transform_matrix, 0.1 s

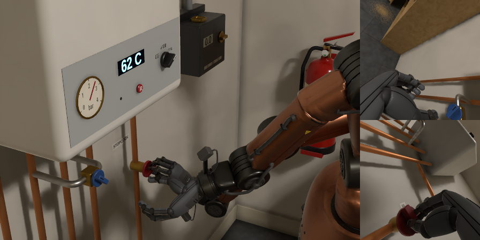R 638 88 800, 100 1 0, 0 42 91, 8, tips 15 30 104, 18 51 106, 4 50 105, -10 48 102. L 417 457 997, 100 1 1, 0 -69 72, 40, tips 12 -13 105, 17 -66 106, 4 -66 105, -11 -66 102. Camera -86 1220 1583, 44 -79 -42, -88 -48 -1
right matrix: -0.004 -0.004 1.000 0.638 0.907 0.422 0.006 0.088 -0.422 0.907 0.002 0.800; gripper: 0.008; thumb: 0.015 0.030 0.104; index: 0.018 0.051 0.106; middle: 0.004 0.050 0.105; ring: -0.010 0.048 0.102
left matrix: -0.008 -0.001 1.000 0.417 0.722 -0.692 0.006 0.457 0.692 0.722 0.006 0.997; gripper: 0.040; thumb: 0.012 -0.013 0.105; index: 0.017 -0.066 0.106; middle: 0.004 -0.066 0.105; ring: -0.011 -0.066 0.102

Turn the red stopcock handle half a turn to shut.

right matrix: -0.003 -0.007 1.000 0.638 0.701 0.713 0.007 0.091 -0.713 0.701 0.003 0.802; gripper: 0.000; thumb: 0.019 0.071 0.077; index: 0.016 0.023 0.091; middle: 0.004 0.038 0.098; ring: -0.010 0.044 0.101
left matrix: -0.008 0.000 1.000 0.416 0.722 -0.691 0.006 0.458 0.691 0.723 0.006 0.997; thumb: 0.013 -0.012 0.104
